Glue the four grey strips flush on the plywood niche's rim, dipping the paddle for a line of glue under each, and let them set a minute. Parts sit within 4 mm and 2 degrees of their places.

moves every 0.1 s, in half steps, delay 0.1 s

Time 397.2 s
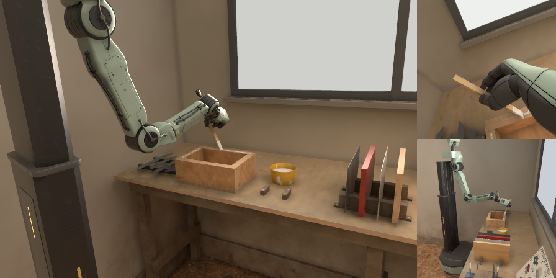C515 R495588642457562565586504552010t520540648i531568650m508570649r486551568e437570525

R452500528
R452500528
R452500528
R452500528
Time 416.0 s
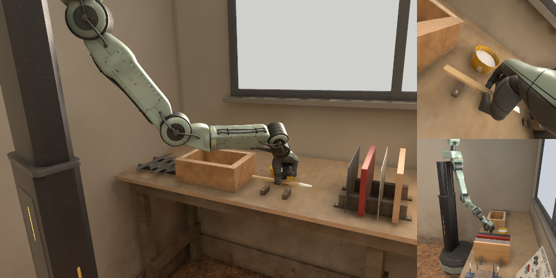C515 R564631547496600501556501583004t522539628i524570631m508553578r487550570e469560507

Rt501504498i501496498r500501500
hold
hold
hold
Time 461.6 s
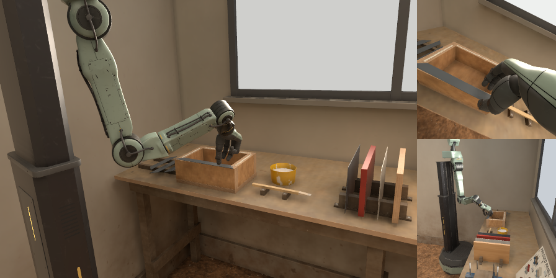C515 R509607564478596514552499585038t519528649i531585650m508585650r486548580e428575505

R510508490500500503500
R502504497
hold
hold
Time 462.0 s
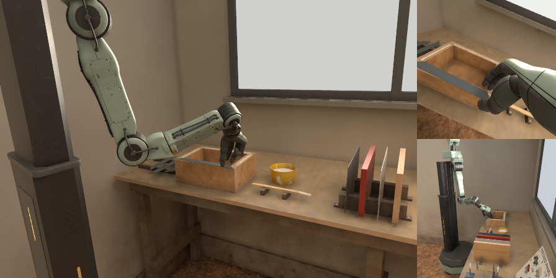C515 R511608562475596515552500585038t519528649i531585650m508585650r486548580e433574505

hold
hold
hold
hold
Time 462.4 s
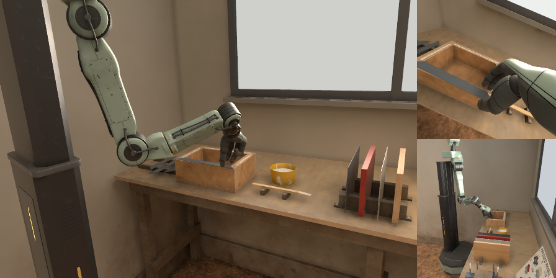C515 R511608562475596515552500585038t519528649i531585650m508585650r486548580e432574505

hold
R502510501
R502518501
R503514492
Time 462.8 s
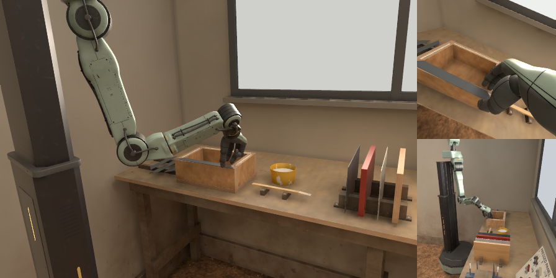C515 R511610562475596515552500585038t519528649i531585650m508585650r486548580e432574505

R504504482
R503504477
R505504474m500497500
R507504472
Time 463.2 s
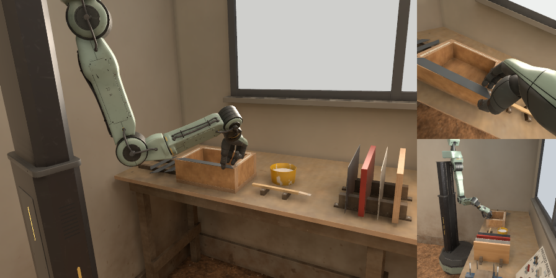C515 R512610559475596516552499586041t519528649i531585650m509591651r486548580e432574505

R505504474m499492499
R504504475
R505502478
R504494482
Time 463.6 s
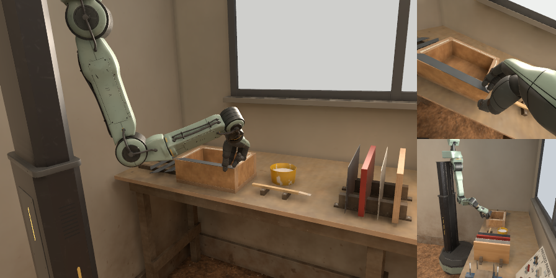C515 R513611554475596516552499585037t519528649i531585650m508583649r486548580e432574504

R501486488
R496484505498500496500m500502500
R489486524495500491500
R477494548489502481500
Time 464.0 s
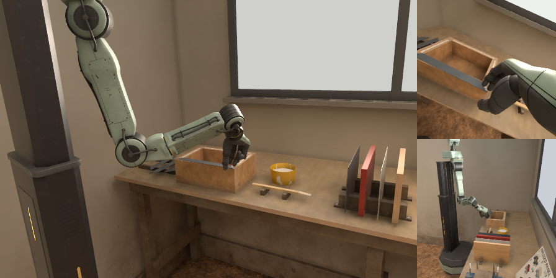C515 R513608553477596514552499585037t519528649i531585650m508583649r486548580e432574503

R472504565487504474500
R470508563489504476500
R476504550492502478500
R486502527
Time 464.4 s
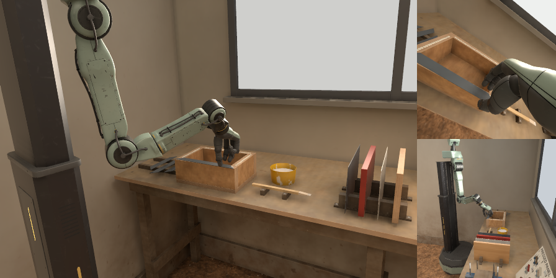C515 R508609566494600505554498584038t519528649i531585650m508584650r486548580e423576504

R497502508500500497500
hold
R500500500
hold
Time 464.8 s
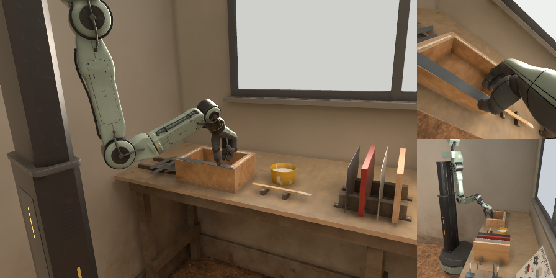C515 R507609568498600504554497584038t519528649i531585650m508584650r486548580e421576504

hold
hold
hold
hold
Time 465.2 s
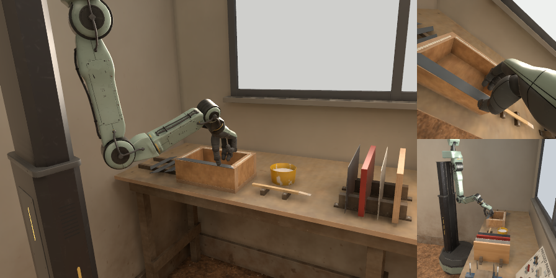C515 R507609568498600505554497584038t519528649i531585650m508584650r486548580e421576504

hold
hold
hold
hold
